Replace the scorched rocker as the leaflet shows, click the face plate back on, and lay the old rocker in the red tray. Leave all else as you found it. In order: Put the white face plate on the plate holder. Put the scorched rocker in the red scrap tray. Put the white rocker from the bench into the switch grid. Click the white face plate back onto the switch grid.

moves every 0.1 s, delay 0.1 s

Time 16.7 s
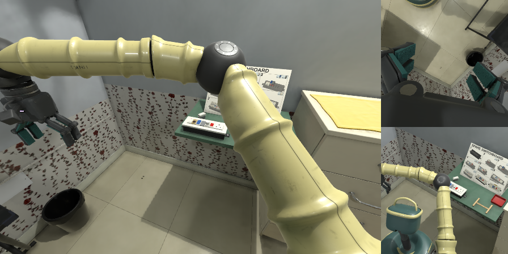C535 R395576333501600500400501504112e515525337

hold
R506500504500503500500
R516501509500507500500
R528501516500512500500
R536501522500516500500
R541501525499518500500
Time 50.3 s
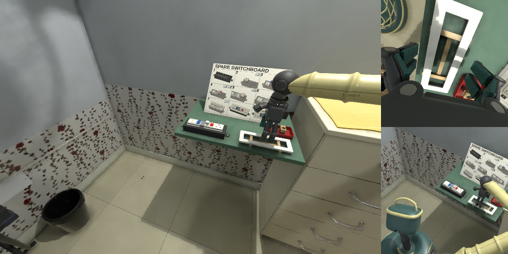C535 R583607380500600500534500594104e658532286

R499517499
R499511500
hold
hold
R499500499500500500460
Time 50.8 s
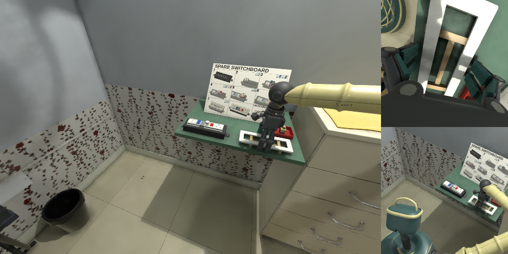C535 R582615380500600500534500594104e658534288

R499500499500500500460
R500500500500500500460
R500500500500500500460
R500500500500500500490
R500500500500500500490
R499500500500500500490
hold
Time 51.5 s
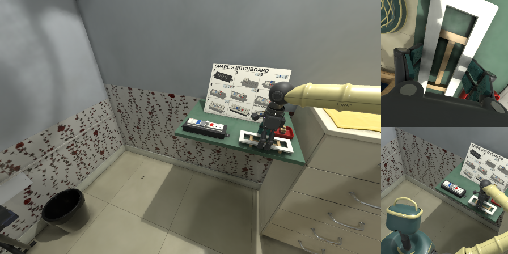C535 R582615380500600500534500594087e658534288

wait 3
R500488500
R500476500
R498465500
R494460501
R482465506
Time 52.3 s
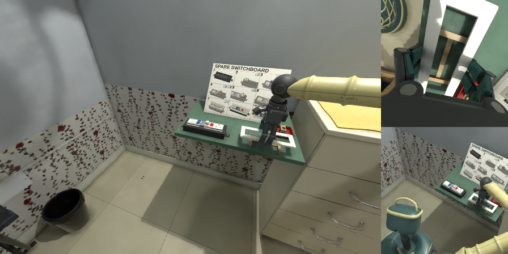C535 R582606380499600500534500594087e658531286

R469475511
R458486516
R453494518
R452499518e468490533
R452499518e467492532
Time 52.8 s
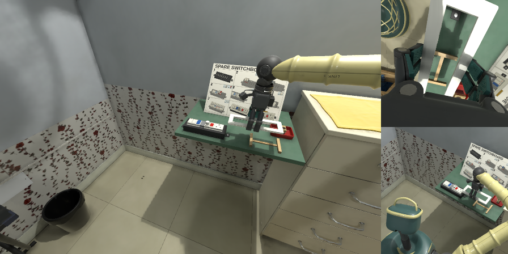C535 R565594386500600500534500594087e645521297

R451500518e464492532
R450499518501501500500e463492530
R450500518
R451500518
R453499518
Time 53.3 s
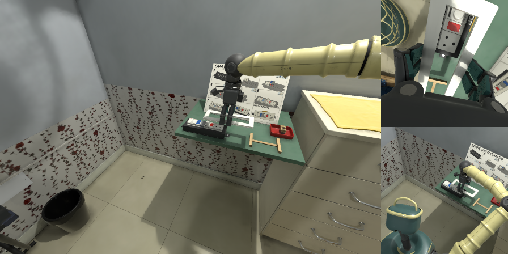C535 R538594396501600500535500594087e625517314

R456501517
R464508514
R474516510
R487521506
R496522502
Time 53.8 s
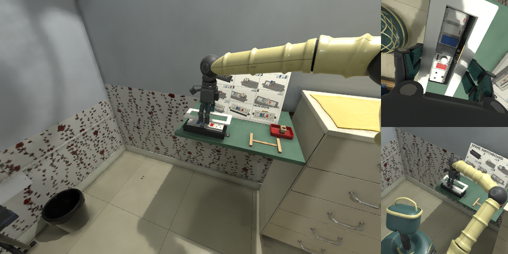C535 R517598404501600500535500594087e607517326

R499517500
R500510500
hold
hold
hold
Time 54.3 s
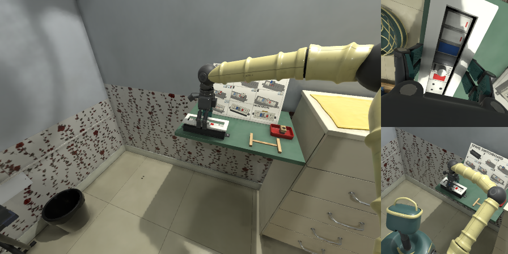C535 R515606405500600500535500594087e606520329

R499502500
R498504499
R498506499
R499505500
R500505500
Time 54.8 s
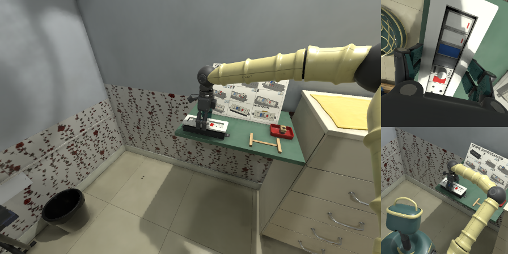C535 R515607405500600500535500594087e606521329

R500505500
hold
hold
hold
hold
R500505500
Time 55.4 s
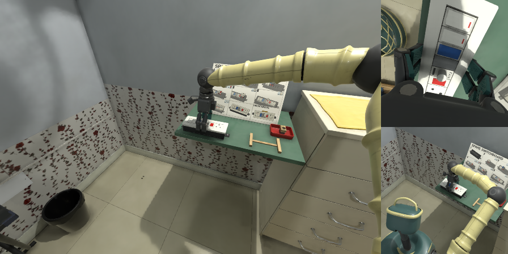C535 R515609405500600500535500594087e606522330

R500510500
R500510500
R500513500
R500514500
hold
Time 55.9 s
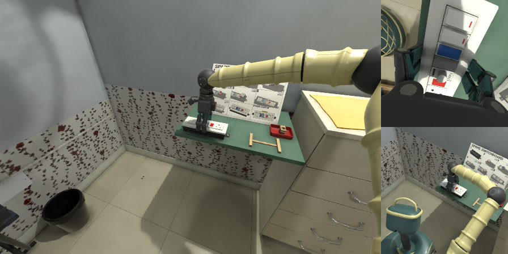C535 R515610405500600500535500594087e606523331

hold
R499508500
R499503500
R499500500
R499497500
hold
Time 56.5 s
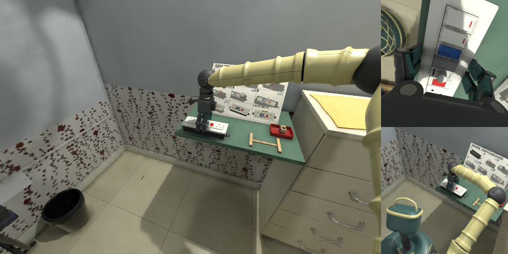C535 R515610405500600500535500594087e606522330

hold
R499498500
R499499500500500500525
R499500500
hold
hold
